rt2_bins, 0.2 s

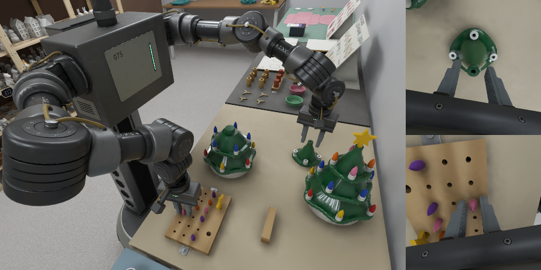R 433 -230 851, 0 1 -100, -97 -24 0, 21. L 696 182 905, 0 0 -100, -100 9 0, 38. Base. Camera 723 -514 1460, -44 64 -63, 86 51 -8

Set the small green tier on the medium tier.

0 128 128 128 128 128 128 206 128 128 127 128 128 128 255 128 128 128
